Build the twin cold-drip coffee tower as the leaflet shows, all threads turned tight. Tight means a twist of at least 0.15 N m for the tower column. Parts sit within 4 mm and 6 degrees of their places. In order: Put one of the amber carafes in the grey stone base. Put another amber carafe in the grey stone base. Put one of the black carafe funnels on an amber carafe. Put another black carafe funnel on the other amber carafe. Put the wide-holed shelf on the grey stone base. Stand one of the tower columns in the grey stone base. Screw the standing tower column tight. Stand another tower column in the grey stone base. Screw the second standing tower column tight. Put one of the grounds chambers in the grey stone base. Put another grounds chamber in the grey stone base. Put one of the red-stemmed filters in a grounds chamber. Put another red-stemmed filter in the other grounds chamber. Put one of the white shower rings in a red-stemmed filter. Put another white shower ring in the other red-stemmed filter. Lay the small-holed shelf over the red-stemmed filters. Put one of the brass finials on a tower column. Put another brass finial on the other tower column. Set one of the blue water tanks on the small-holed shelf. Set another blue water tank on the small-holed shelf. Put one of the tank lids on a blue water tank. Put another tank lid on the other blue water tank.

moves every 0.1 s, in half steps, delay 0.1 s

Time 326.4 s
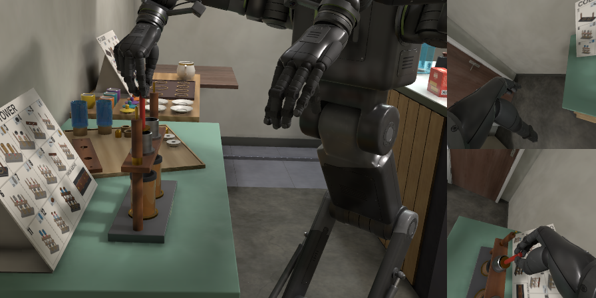C519 R461556507500600498462498407002t515536624i524553626m506554625r490543556l478542551e461501609 L532548439500600500569500572096t515512623i521394624m504394625r487393622l472396602e628493447

R502506502
R502510502
R502510502498500502500
R502506502
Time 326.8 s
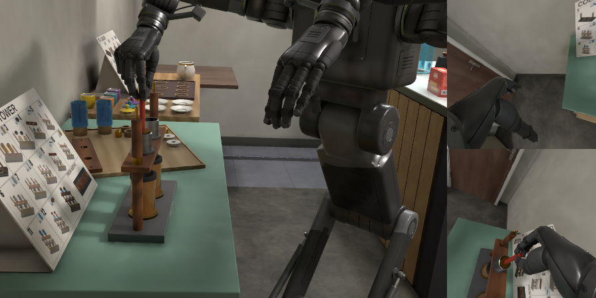C519 R461558508500600495462495408003t515536624i524553626m506554625r490543556l478542551e461503611 L532548439500600500569500572096t515512623i521394624m504394625r487393622l472396602e628493447

R502502502
hold
hold
hold
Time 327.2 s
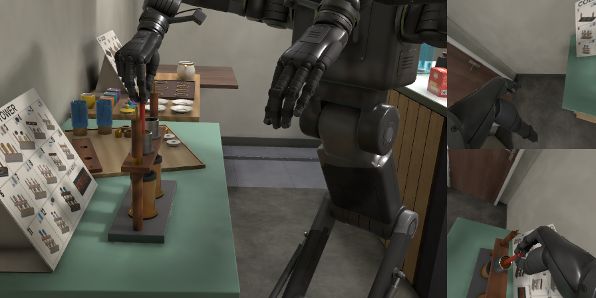C519 R461559508499600494462494408003t515536624i524553626m506554625r490543556l478542551e461503611 L532548439500600500569500572096t515512623i521394624m504394625r487393622l472396602e628493447

R502514502
R502532502
R502544502
R502548500
